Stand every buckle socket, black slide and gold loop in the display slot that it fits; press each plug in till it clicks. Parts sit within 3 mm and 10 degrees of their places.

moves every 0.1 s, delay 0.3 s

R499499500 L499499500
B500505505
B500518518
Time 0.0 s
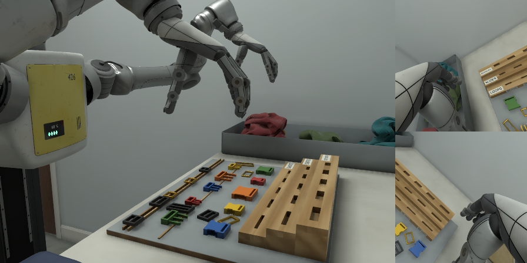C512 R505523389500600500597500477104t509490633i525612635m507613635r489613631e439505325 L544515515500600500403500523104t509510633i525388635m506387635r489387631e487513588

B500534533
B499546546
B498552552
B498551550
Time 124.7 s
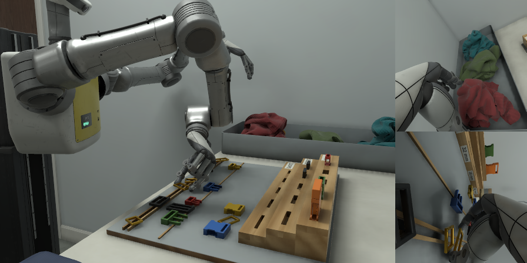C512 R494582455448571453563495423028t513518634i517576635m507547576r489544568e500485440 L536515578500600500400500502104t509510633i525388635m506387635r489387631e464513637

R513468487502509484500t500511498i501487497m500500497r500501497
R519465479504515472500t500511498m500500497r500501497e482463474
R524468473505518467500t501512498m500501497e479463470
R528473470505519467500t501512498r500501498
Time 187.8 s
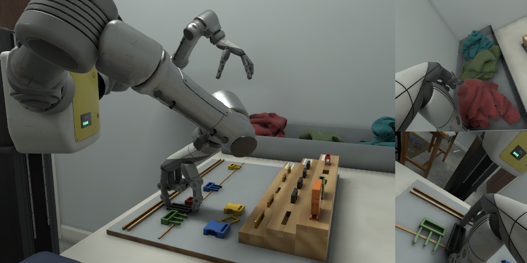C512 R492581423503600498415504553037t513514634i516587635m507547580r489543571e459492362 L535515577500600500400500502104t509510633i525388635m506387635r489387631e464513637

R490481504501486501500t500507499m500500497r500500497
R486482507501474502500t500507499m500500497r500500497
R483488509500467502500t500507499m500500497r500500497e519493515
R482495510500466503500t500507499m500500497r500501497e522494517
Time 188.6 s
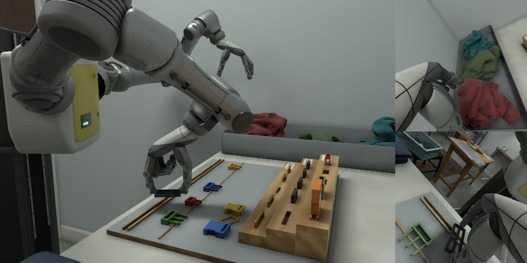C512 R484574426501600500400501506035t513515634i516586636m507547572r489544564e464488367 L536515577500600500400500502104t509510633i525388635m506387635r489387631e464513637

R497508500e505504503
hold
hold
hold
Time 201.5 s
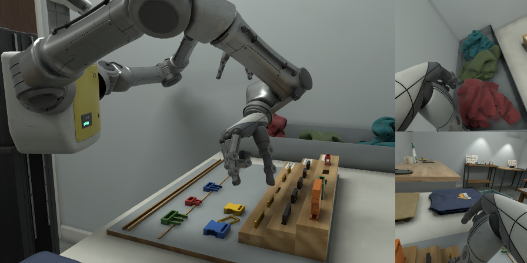C512 R528558398515583446416482448048t511507634i516595635m507547580r490544571e486478398 L536515578500600500400500502104t509510633i525388635m506387635r489387631e464513637

R472504507502542493500e484511462
R470506505503542489500e470509446
R469507504504541485500e457507438
R469508505504539481500e443505435
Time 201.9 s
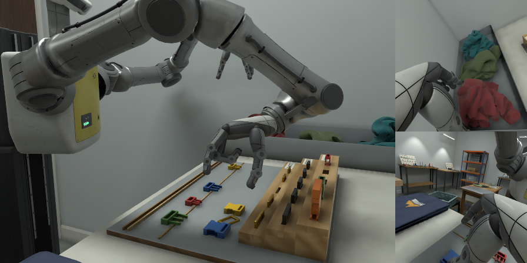C512 R516557402470583453405473513048t511507634i516595635m507547580r490544571e489480401 L536515578500600500400500502104t509510633i525388635m506387635r489387631e464513637

R470508506504538477500e432508435
R471508507504537475500e423506442
R472509506505536473500e416504451
R474510505505534471500e412505461
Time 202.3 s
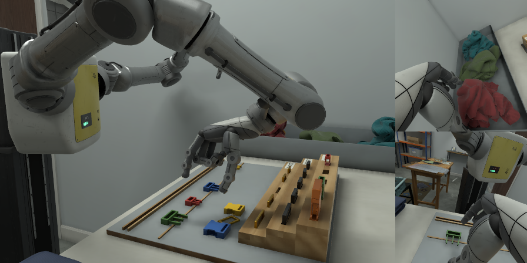C512 R503561405468592475423490563048t511507634i516595635m507547580r490544571e471481376 L536515577500600500400500502104t509510633i525388635m506387635r489387631e464513637

R476511505505534470500e409510469
R478513506505534469500e410514478
R480513506505533469500
R484512505504529472500
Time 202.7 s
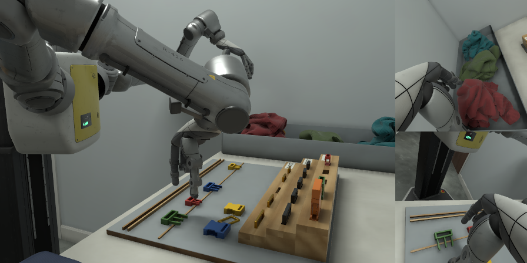C512 R493565408497599490464508593048t511507634i516595635m507547580r490544571e437483355 L535515577500600500400500502104t509510633i525388635m506387635r489387631e464513637

R488511504503526476500
R491510504502523480500
R493508504502517485500
R494507504502511490500
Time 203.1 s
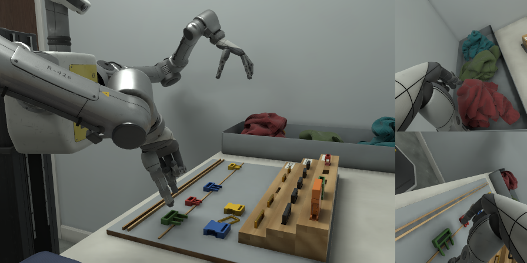C512 R487571410535593489513507599048t511507634i516595635m507547580r490544571e404489348 L535515577500600500400500502104t509510633i525388635m506387635r489387631e464513637

R497506502501508493500
R499503500501505496500
R500500500
hold
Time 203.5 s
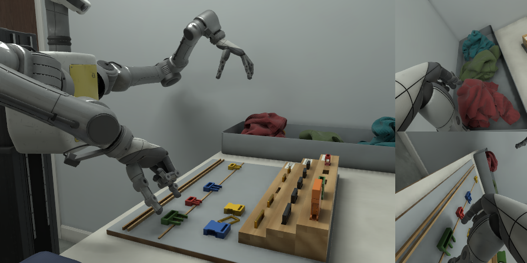C512 R485574411551584480539498592048t511507634i516595635m507547580r490544571e395489349 L536515577500600500400500502104t509510633i525388635m506387635r489387631e464513637

hold
R500507500499501500500t500502500i500497500
R502513501t501505500i501495500e515506497
R502513500t500501500i500499500e511508497
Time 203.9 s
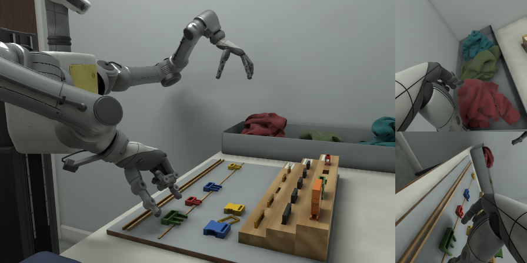C512 R485575411553582479542496590048t511507634i516595635m507547580r490544571e395489349 L536515577500600500400500502104t509510633i525388635m506387635r489387631e464513637

R500511499t500505500i500495500e507508498
R498507499t500501500i500498500
hold
Rt500501500
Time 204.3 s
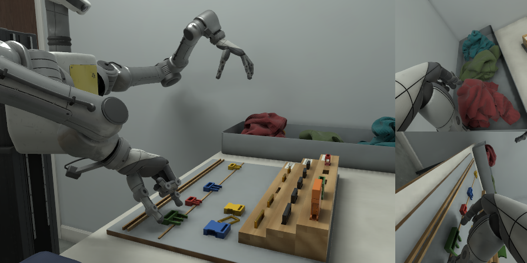C512 R486580411553582478543496590043t512510634i516591635m507547580r490544571e399492348 L536515577500600500400500502104t509510633i525388635m506387635r489387631e464513637

Ri500501500
hold
hold
Rt500499500i500498500
R499499500t500503500i500495500
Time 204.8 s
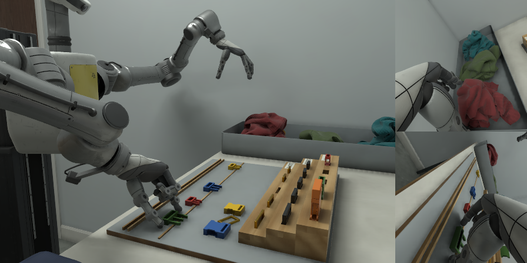C512 R486582411553582478543497590040t512512634i516590635m507547580r490544571e399493348 L536515577500600500400500502104t509510633i525388635m506387635r489387631e464513637

Ri500495500
Ri500495500
Rt500502500i500495500
Ri500495500
Rt500502500i500495500
Rt500503500i500495500
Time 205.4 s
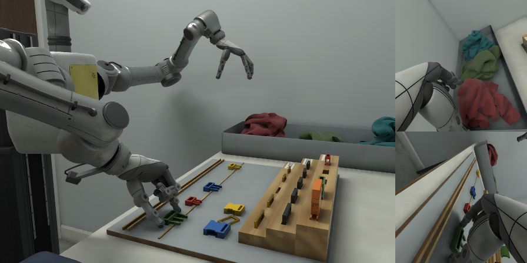C512 R486582411553582478543497590035t513515634i516584635m507547580r490544571e400493348 L536515577500600500400500502104t509510633i525388635m506387635r489387631e464513637

Rt501503500i500495500
Rt501504500i500495500
Rt500507499i501493499
Rt502524496i503478494m500500497r500500497
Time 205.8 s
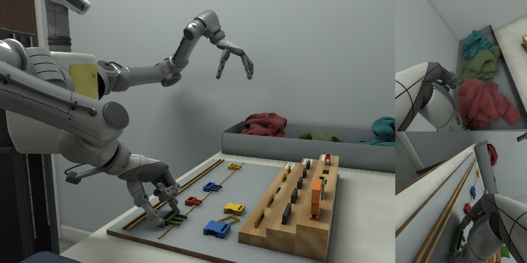C512 R486582411553582478543497590030t513517634i516578635m507547580r490544571e400493348 L536515577500600500400500502104t509510633i525388635m506387635r489387631e464513637

Rt504538489i506464486
Rt504541486i506461483m500500496r500500497
R500497500t505543485i508459482m500500497r500500497
R504486501t504542485m500500497r499500497
R509473501496498500500t504542486m500500497r499500497
R513470501484490504500t504541486m500500497r500500497
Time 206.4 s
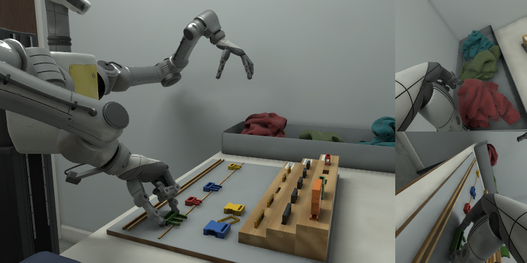C512 R486582411553582478543497590026t514520634i515576635m507547577r490544568e400493348 L536515577500600500400500502104t509510633i525388635m506387635r489387631e464513637

R516473502471482509500t504541486m500500497r500501497
R520476503465478512500t504542485m500500497r500501497
R523477503464477513500t504542485m500500497e572471514
R525478502464478514500t504542485m500501497r500501498e577470523
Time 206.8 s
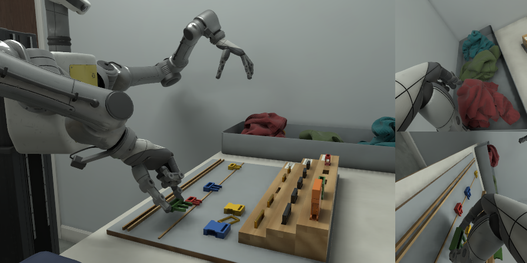C512 R489573411553581473538506592026t514520634i516576635m507547573r489544564e401490348 L535515577500600500400500502104t509510633i525388635m506387635r489387631e464513637

R527479502465479515500t504542486e578468532
R531479501465480516500t503542486r500502499e577467542
R533480501466480517500t503542486e573471549
R536481500467481518500t503542486e566476553
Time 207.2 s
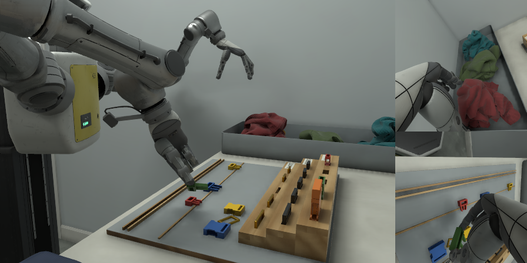C512 R499564411552570451502556583026t514520634i516576635m507547569r489545561e429479354 L536515577500600500400500502104t509510633i525388635m506387635r489387631e464513637

R538481499468481519500t503542486
R539482498469481520500t503542486
R540483498470480521500t503542486
R541485497472480522500t503542486
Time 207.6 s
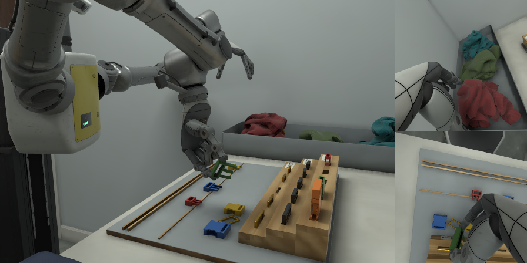C512 R513555411554555436465584542026t514520634i516576635m507548568r489547560e457467373 L536515577500600500400500502104t509510633i525388635m506387635r489387631e464513637

R543487496474479522500t503542486
R543489495476477523500t503542486e530504545
R542491495478475524500t503542486e525505541
R541493495480473524500t503542486
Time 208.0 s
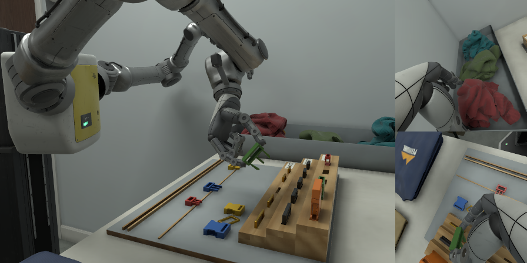C512 R530548411558544432434575493026t514520634i516576635m507548568r489547560e476464394 L536515578500600500400500502104t509510633i525388635m506387635r489387631e464513637

R539497494481471524500t503542486
R534502493483467523500t502542486
R528507493486466521500t502542486e503508496
R518512494490473515500t502542486
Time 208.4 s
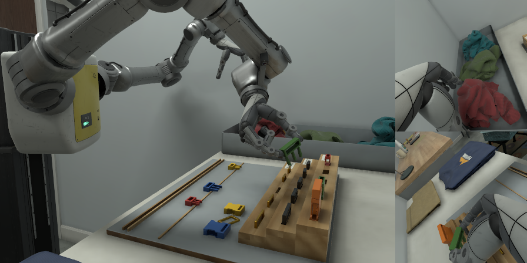C512 R548545411566546440425540448026t514520634i516576635m507548568r489547560e485465410 L536515578500600500400500502104t509510633i525388635m506387635r489387631e464513637

R510515494494482508500t502542486
R504510496497491503500t502542486
Rt502542486
Rt502542486
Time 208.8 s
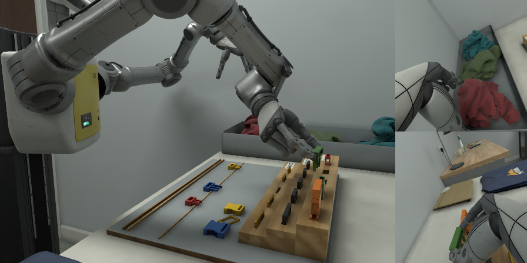C512 R560548411572557461448506415026t514520634i516576635m507548568r489547560e487468411 L535515578500600500400500502104t509510633i525388635m506387635r489387631e464513637

Rt502542486
Rt502542486
Rt502542486
R500499499t502542486i508458482
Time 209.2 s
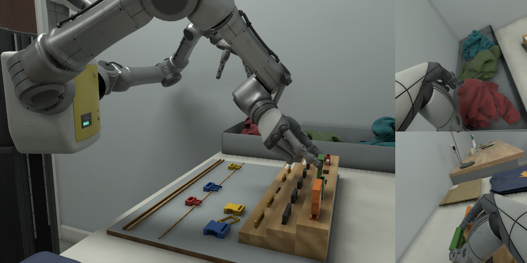C512 R561551410573558465455502411026t514520634i516576635m507548568r489547560e488469411 L536515578500600500400500502104t509510633i525388635m506387635r489387631e464513637

Rt502542486
R499499499t502542486
Rt502542486
Rt501542486
Rt501542486
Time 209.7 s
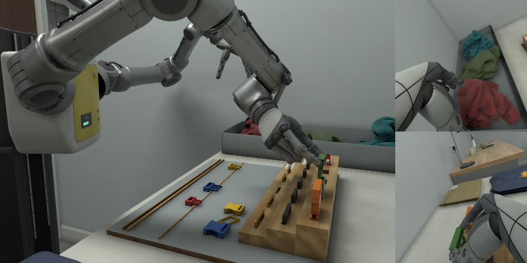C512 R562551410573558465455503411026t514520634i515576635m507548568r489547560e488469411 L536515578500600500400500502104t509510633i525388635m506387635r489387631e464513637

R499500499t501542486
R500501499501499500500t501542485e501506495
R501503499t501542485e502510492
R500505499500499500500t501542485e503512493
R499507499t501541486e504511497
R499508499t501541485
R499506499t501542485
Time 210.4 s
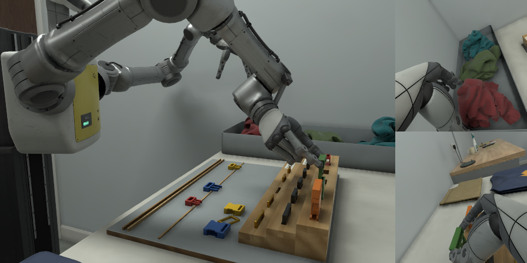C512 R562552410574558466456503410026t514520634i515576635m507548568r489547560e488470408 L536515578500600500400500502104t509510633i525388635m506387635r489387631e464513637

Rt501542485
R498500500t500541485
Rt500541485
Rt500541485
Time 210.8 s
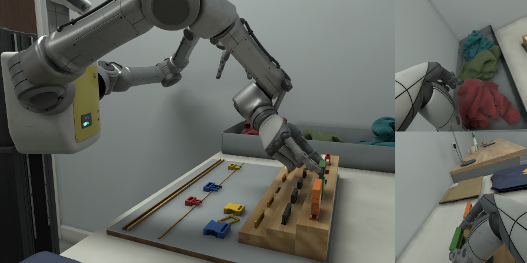C512 R562555410574558466456503410026t514520634i515576635m507548568r489547560e489473408 L536515578500600500400500502104t509510633i525388635m506387635r489387631e464513637

R500503499t500541486
R500509499t500541486
R501514499t500541486
R502516498t500541486
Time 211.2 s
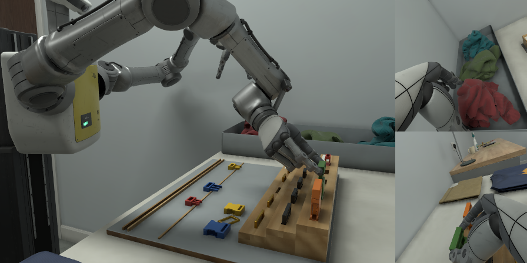C512 R562555410574558466456503410026t514520634i515576635m507548568r489547560e489473408 L535515578500600500400500502104t509510633i525388635m506387635r489387631e464513637

R502515498t500541486
R501515497t504542485i507459482
R502513496t504542485
Rt505542485
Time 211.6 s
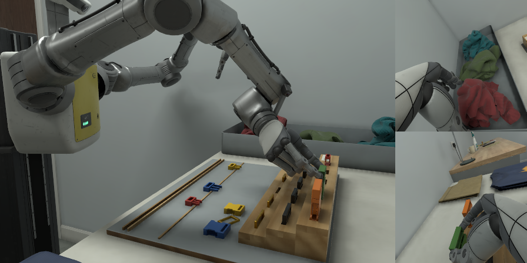C512 R562558410574558466456503410026t514520634i516576635m507548568r489547560e490476408 L535515578500600500400500502104t509510633i525388635m506387635r489387631e464513637

Rt505541486i506458482
Rt504541486
Rt504541486
Rt504541486
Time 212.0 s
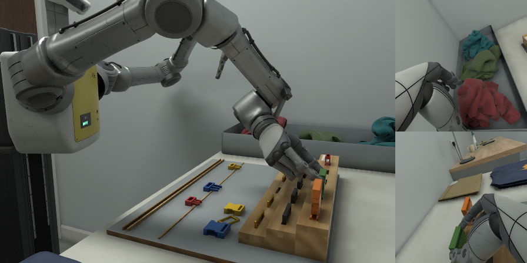C512 R563560410574558466456503410026t514521634i517577635m507548568r489547560e491477408 L535515578500600500400500502104t509510633i525388635m506387635r489387631e464513637

Rt504541485
R500505498t502522495i503477494
R498500499t500500501i500499500
R498497499t500499500i500501500
R498497499
Ri500501500
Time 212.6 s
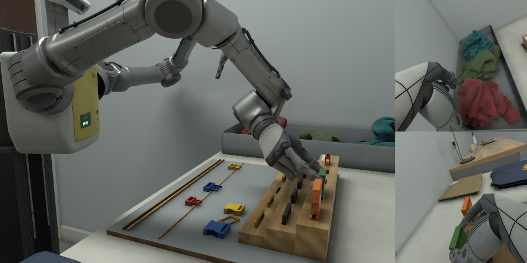C512 R562560410574558466456503410026t514520634i517577635m507548568r489547560e491477408 L535515578500600500400500502104t509510633i525388635m506387635r489387631e464513637

R497497500t500500499
R494495501t499496500i500504500m500500501
R490492503t499493500i500509500m500499506r500498505
R486485505i499510500r500499505
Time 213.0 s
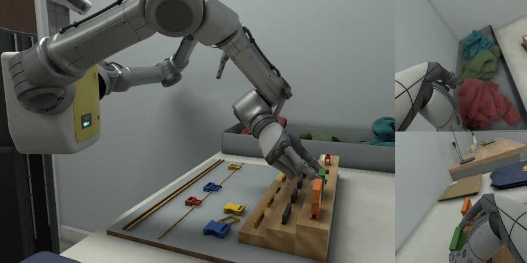C512 R562559410574559466456503410030t513518634i517579635m507548568r489547560e490476408 L536515578500600500400500502104t509510633i525388635m506387635r489387631e464513637

R483475506t499497500i499506500m500500507r500499506
R474473508503500506500t500500501m499500506r500499505
R460480512507500516500m499500506r500499505
R450491516510500522500t500501500r500498504
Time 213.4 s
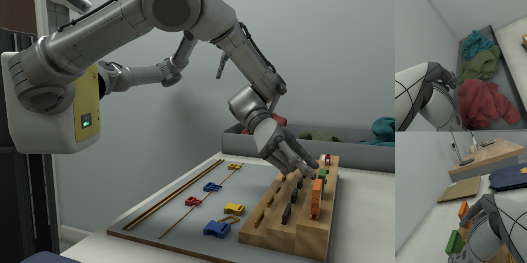C512 R559556411574558466457503410039t512512634i517587636m507547573r489545564e488473407 L536515578500600500400500502104t509510633i525388635m506387635r489387631e464513637

R446502517510501522500m500500502e487490488
R445511518509501521500
R445517518509500520500
R446522517509500520500
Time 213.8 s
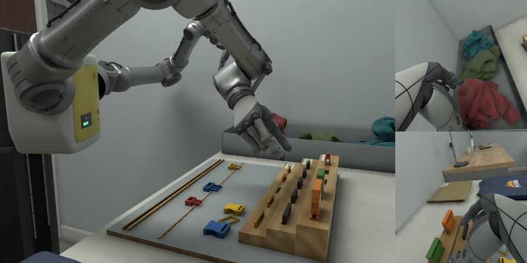C512 R543548417562573472457502410040t512512634i516589636m506547580r489544570e481464401 L535515578500600500400500502104t509510633i525388635m506387635r489387631e464513637

R448526517509501520500
R451531516509501521500
R455535515510501523500e510521494
R464535511510501522500
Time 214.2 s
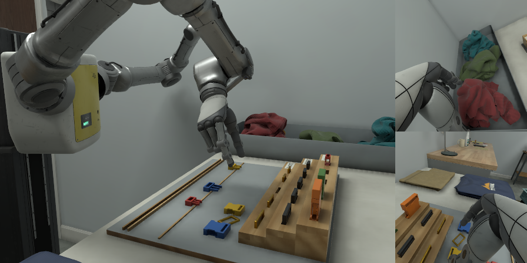C512 R519555424539590482456500410040t512513634i516589636m506547580r489543571e478464397 L536515578500600500400500502104t509510633i525388635m506387635r489387631e464513637

R477531506508501518500
R489522502506501511500
R496511501
hold
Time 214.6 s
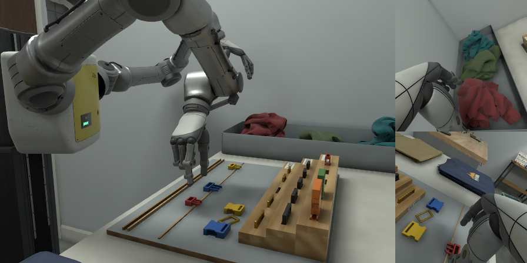C512 R500569431509599493455498411040t512513634i516589636m506547580r489543571e482472395 L536515578500600500400500502104t509510633i525388635m506387635r489387631e464513637

hold
R499499499500500501500
hold
R499500499
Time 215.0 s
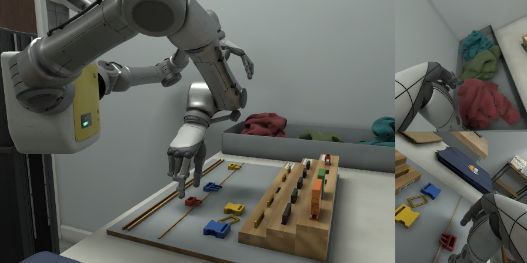C512 R497575432500600498455498411040t512513634i516589636m506547580r489543571e483477394 L536515577500600500400500502104t509510633i525388635m506387635r489387631e464513637

R499505500t500502500i500497500
R499514500t500503500i500495500
R499517500
R499515500i500495500
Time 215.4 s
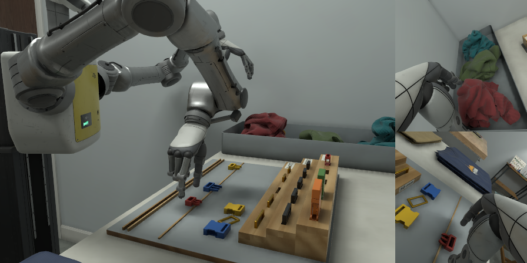C512 R497575431499600498455497411040t512513634i516589636m506547580r489543571e483477394 L536515578500600500400500502104t509510633i525388635m506387635r489387631e464513637

R499509500t500502500i500496500
hold
Rt500502500
Rt501503500
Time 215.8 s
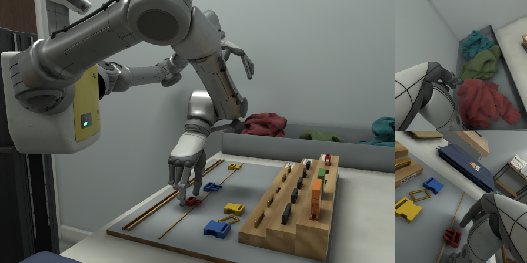C512 R497581432499600498455497411035t513515634i516584636m506547580r489543571e486481395 L536515578500600500400500502104t509510633i525388635m506387635r489387631e464513637

Rt501504500
hold
Rt501504501i500496500
Rt501505501i500494500
Rt501505500
Rt501506500i500494500
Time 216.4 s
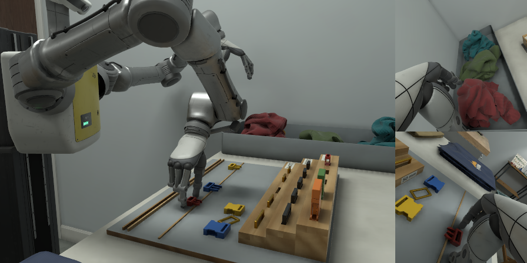C512 R497582432499600498455498411032t513517634i516582636m507547580r489543571e486481395 L536515578500600500400500502104t509510633i525388635m506387635r489387631e464513637

Ri500494500
Ri500494500
Rt501507500i500494500
Ri500494500
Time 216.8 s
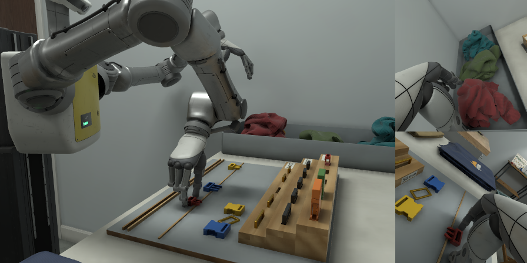C512 R497581432499600498455498411028t513517634i517576636m507547580r489543571e486481395 L535515578500600500400500502104t509510633i525388635m506387635r489387631e464513637

Rt501508500i500494500
Rt501509499i500493499
Rt502510499i501493499
Rt502510499i501494500
